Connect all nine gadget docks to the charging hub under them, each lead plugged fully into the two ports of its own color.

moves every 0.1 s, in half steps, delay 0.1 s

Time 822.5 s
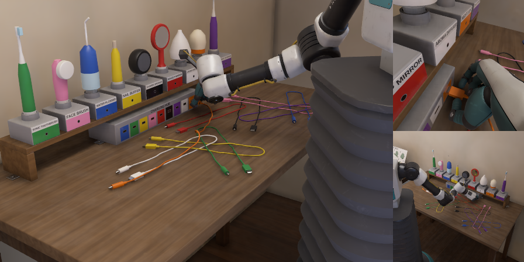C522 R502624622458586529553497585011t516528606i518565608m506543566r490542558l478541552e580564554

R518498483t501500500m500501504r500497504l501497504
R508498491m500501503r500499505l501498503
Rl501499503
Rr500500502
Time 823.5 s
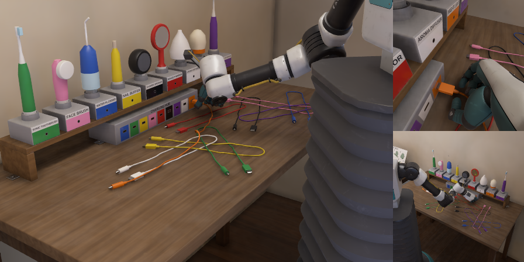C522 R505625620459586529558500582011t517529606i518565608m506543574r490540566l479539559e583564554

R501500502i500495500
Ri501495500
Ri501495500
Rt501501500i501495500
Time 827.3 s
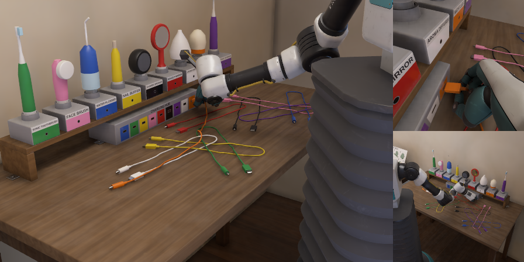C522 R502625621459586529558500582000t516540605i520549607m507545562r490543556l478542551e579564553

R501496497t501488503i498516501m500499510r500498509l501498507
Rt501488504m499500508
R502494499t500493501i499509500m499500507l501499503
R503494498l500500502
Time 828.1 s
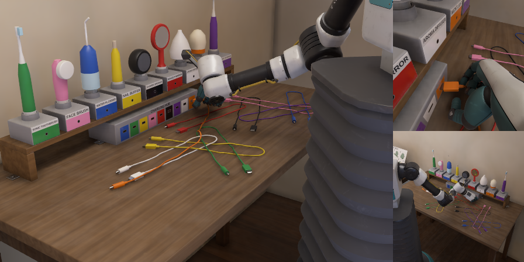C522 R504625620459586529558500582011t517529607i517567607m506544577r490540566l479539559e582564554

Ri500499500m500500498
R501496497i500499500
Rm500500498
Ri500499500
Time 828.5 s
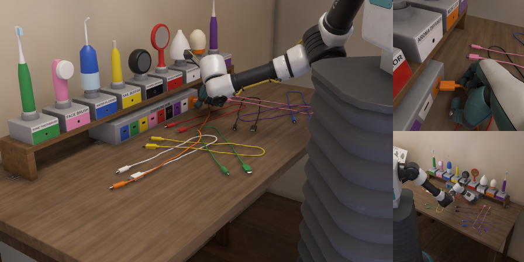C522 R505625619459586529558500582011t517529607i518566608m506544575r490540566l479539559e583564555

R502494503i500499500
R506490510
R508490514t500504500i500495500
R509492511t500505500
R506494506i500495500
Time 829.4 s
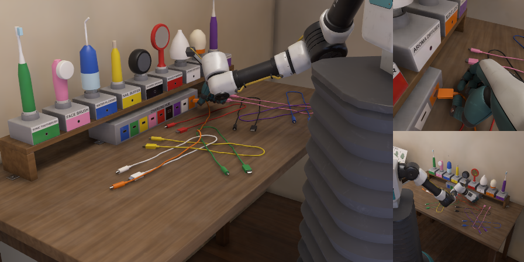C522 R507623622459586529558500582003t517533607i519558608m506544574r490540566l479539559e584562557

R497496499i500495500
R496496500t500501499i500499499
R492496502t501505498i501497497m500500498r500500499l500500499
Rt502509497i502494496m500500497r500500497l500500497
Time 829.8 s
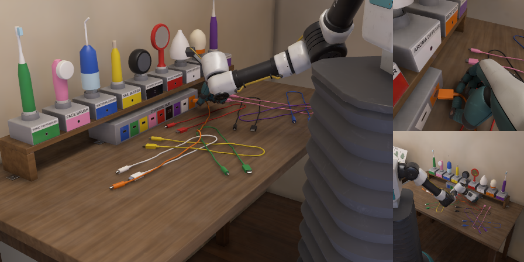C522 R507623623459586529558500582003t516530606i519553608m506544574r490540566l479539559e584562557

Rt503510497i502492496m500500497l501500497
Rm500500497r500500497
R496496500t503508497i500492496m500500497r500500497l501501498
Rm500500497l501500498
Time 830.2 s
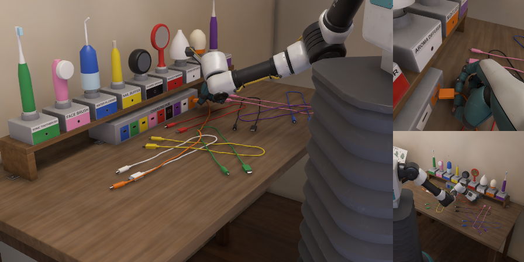C522 R507623623459586529558500582000t516535605i523551607m506544571r490540562l479539556e583562556

Rt503508496i499492496m500500497r500500497l500500498
Rt503508497m500500497r500500497l500500498
R494496497t504512494i503488493m500500497l500500498
R492498493t505519489i504483488m500500497r500501498l500501498
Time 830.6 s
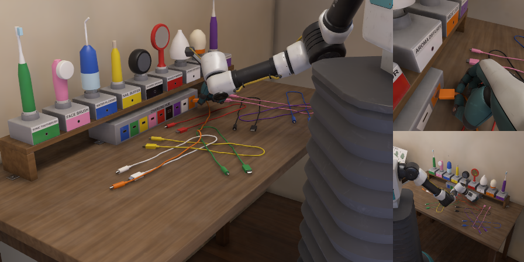C522 R506623623459586529558500582000t515536605i519551607m506544567r490540559l479540554e583562556

R490500490i504483487m500500497
R488502488t505520488i504483487m500501498r500501498l500501499
R485502490m500501498l500501499
R483500494r499501499
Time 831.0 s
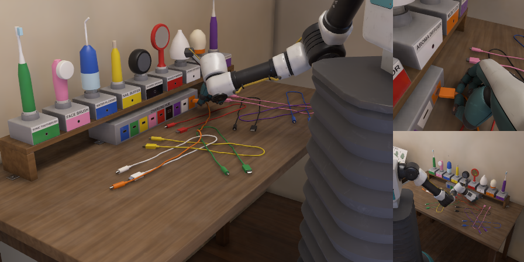C522 R506624622459586529558500582000t516537605i519550606m506544564r490541558l479541552e582563555

R478496499l500501499
R476492502
R475492505r500502499
hold
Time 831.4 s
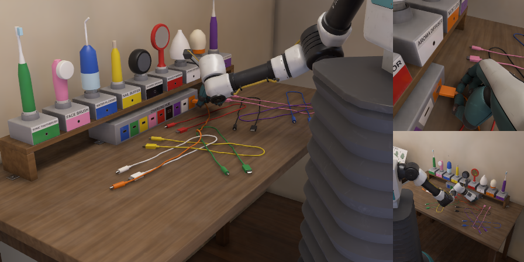C522 R505625622460587529559500581000t516537605i519551606m506545563r490542556l478542551e580564554

R476492502
hold
hold
R487492501500498500500
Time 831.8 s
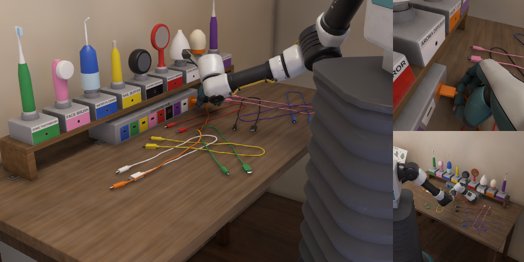C522 R504625622459587530559500581000t516537605i519551606m506545563r490543556l478542551e579564554

R491494501t504515492i503486491m500500502r500499501l501499501
R495494499500500500500t503506497i501497497m500499505r500498505l501498504
R499496498t502498501i499508501m500499509r500499506l500499505
R501496497t502496501i499510501m500499505r500498508l501498507
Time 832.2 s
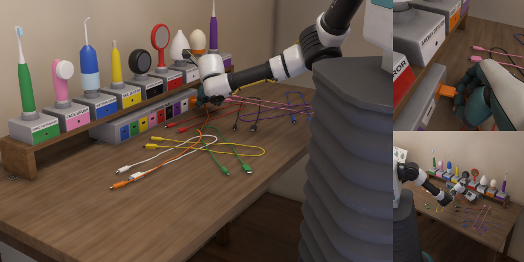C522 R504625621459586530559500581000t516537605i520552606m506544566r490542559l479541553e580564554

R505492497t502496502i498510502l500499505
R510480494t502496501m500500502l501499503
R516466488t501498501i500501500r500500502l500500501
R526452480t499500500i500499500r500500501l500500501
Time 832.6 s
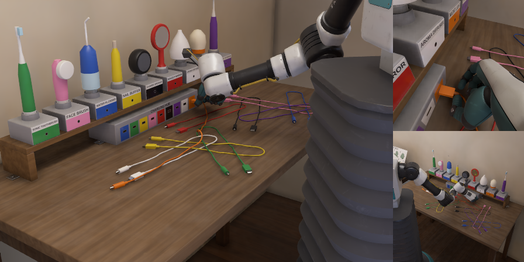C522 R505623621459586530559500581005t518533606i518562608m506544570r490540565l479539559e582563556

R531444473t499495500i499504500m500500502
R519448461499498498500t499495500i499505500m500500502
R500460452499494498500
R481476455500494500500m500500501
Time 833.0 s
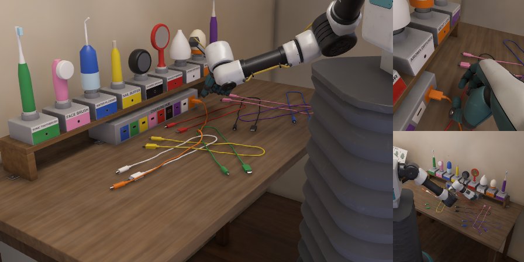C522 R510614616459586529558500581010t517529606i517565608m506544573r490540566l478539560e592556563

R476492467500494500500
R483498482
R492498491
hold
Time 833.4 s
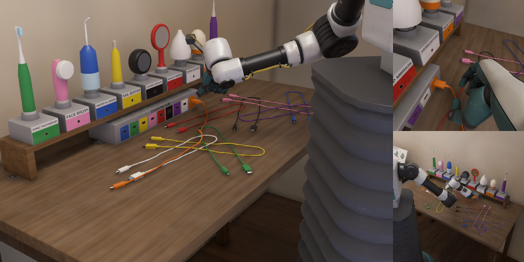C522 R507611609458587528555500583013t517527607i517567608m506544574r490540566l478539560e591558561

hold
hold
B499499499
B497496498
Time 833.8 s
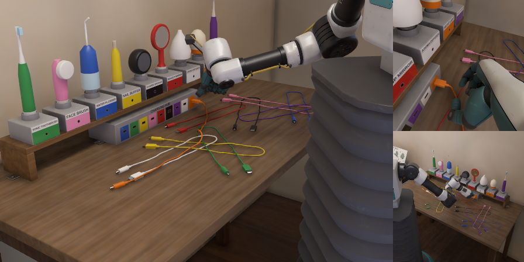C522 R506611609458587527555500583013t517527607i517567608m506544574r490540566l478539560e591558561

R500498500 B494491496
B490486493
B487482491
B484478489
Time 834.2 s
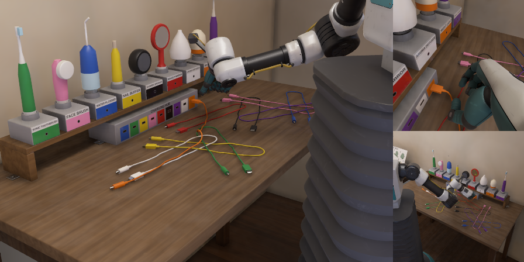C522 R510611614459587528556500583013t517527607i517567608m506544574r490540566l478539560e594558565

B481475487
B480473486
B478470485
B477468484
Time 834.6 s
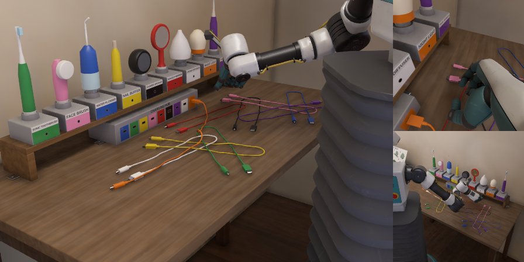C522 R523612628460587529559500581013t517527607i517567608m506544574r490540566l478539560e605558576

B476467484
B476468484
B476468483
B478470484
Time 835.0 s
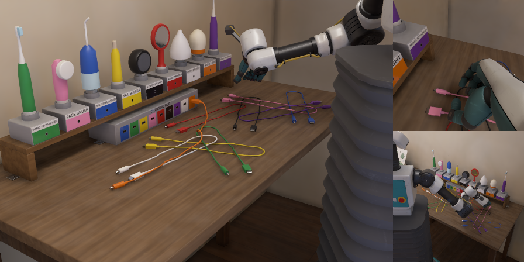C522 R541612646461587531563500578013t517527607i517567608m506544574r490540566l478539560e621558590

B479471485
B480474487
B483477488
B485480490
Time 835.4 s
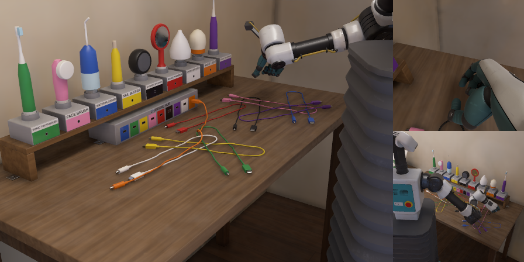C522 R560612663463587533567500575013t517527607i517567608m506544574r490540566l478539560e638558604

B489484492
B492489494
B495493496
hold
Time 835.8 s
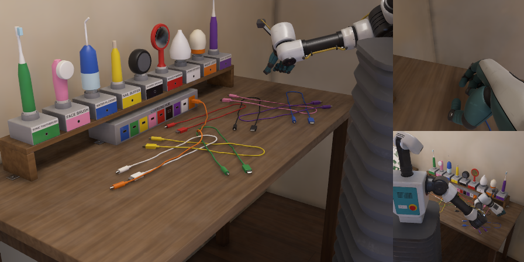C522 R569612671463587534568500573013t517527607i517567608m506544574r490540566l478539560e644558609

hold
hold
hold
hold
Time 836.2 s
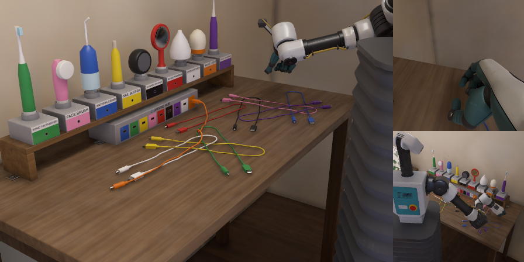C522 R569611671464587534568500573013t517527607i517567608m506544574r490540566l478539560e644558609

R481500487500496500500
R458500472500492500500
R433502454501488502500
R421504446501486502500
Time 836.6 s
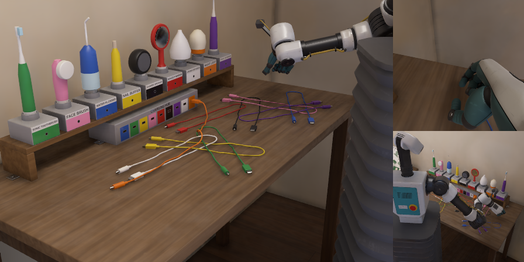C522 R564612668462587533566500575013t517527607i517567608m506544574r490540566l478539560e639563604

R413506440501486502500
R414508441501486502500
R422518448501486502500
R436526457501488502500
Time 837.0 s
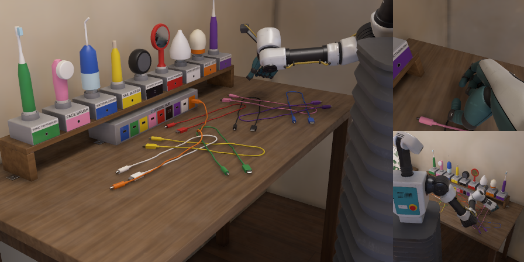C522 R546614656458586530558500581013t517527607i517567608m506544574r490540566l478539560e625572591

R461534473501492502500
R485536489
R500524497
hold
